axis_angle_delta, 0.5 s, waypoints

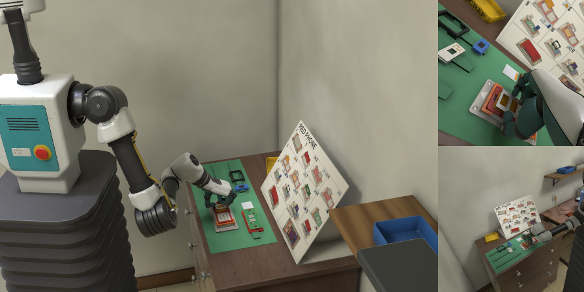R 272 -432 29, 1 -1 -100, 33 -95 1, 18, tips 17 23 107, 17 68 108, 6 44 68, -10 41 61, -22 40 55. Base. Camera -1275 -688 1196, 85 14 -51, 13 -99 -5

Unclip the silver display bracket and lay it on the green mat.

position: 5.8 3.9 0.0; rotation: 0.07 -0.15 0.99 0.5; gripper: 1.6; thumb: 0.0 0.1 -0.1; index: 0.0 -0.3 -0.1; middle: 0.0 0.0 0.1; ring: 0.0 0.0 0.1; little: 0.0 0.0 0.0
base: 0.0 0.0 0.0
